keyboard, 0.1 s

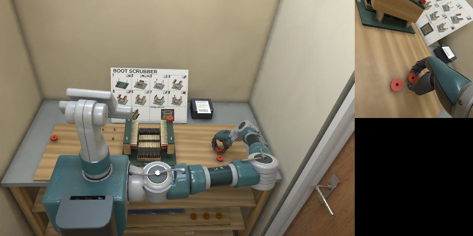R 279 958 917, 0 100 0, -69 0 72, 23, tips 15 28 124, 24 66 125, 6 66 125, -10 40 61, -21 41 55. Base. Camera 996, 5 64 77, 100 -7 0

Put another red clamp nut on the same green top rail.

> r7 x15 thumb 0 -2 1 middle 0 1 0
